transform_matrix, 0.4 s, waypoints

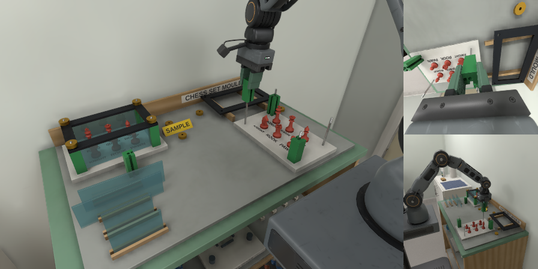R 543 -66 174, 1 10 -99, 100 -1 0, 25. Base. Camera 11 418 495, 70 -41 -58, -52 -85 -1
matrix: 0.005 1.000 0.005 0.543 0.995 -0.006 0.103 -0.066 0.103 0.005 -0.995 0.174; gripper: 0.025
base: 0.000 0.000 0.000

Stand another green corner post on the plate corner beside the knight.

matrix: -0.001 1.000 0.005 0.543 0.995 0.000 0.103 -0.066 0.103 0.005 -0.995 0.168; gripper: 0.000
